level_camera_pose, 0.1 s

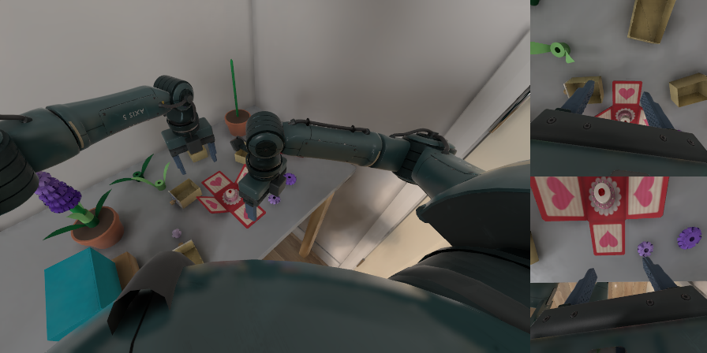R -4 442 290, -2 100 2, 57 -1 82, 80. L -187 440 419, 0 100 1, 85 -1 53, 80. Base. Camera 1272, 0 77 64, 100 0 0
R499610323498600502557499582080 L453610355500600501585499553080 B500500500

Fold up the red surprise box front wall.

R495616319500600500571500570080 L458616358500600501574499567080
